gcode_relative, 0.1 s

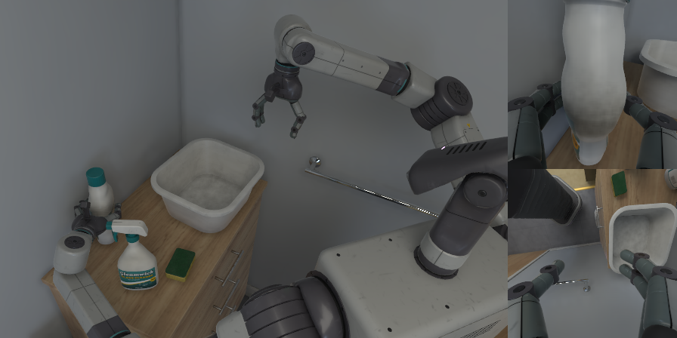R 491 58 477, 0 1 -100, 77 64 0, 79, tips 0 -49 145, 12 47 147, -12 47 147. L 666 521 134, 91 -32 -27, -33 -94 0, 73, tips 0 45 146, 12 -45 147, -12 -45 147. Camera -194 451 977, 69 -35 -64, -37 -92 11

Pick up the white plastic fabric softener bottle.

T1 G91 G1 X0.0 Y0.0 Z0.0 A0.0 B0.0 C0.0 S79.5
T2 G91 G1 X0.0 Y0.0 Z0.0 A0.0 B0.0 C0.0 S64.9
T2 M100 (thumb) 0.0 -1.6 0.0
T2 M100 (index) 0.0 1.6 0.0
T2 M100 (middle) 0.0 1.3 0.0
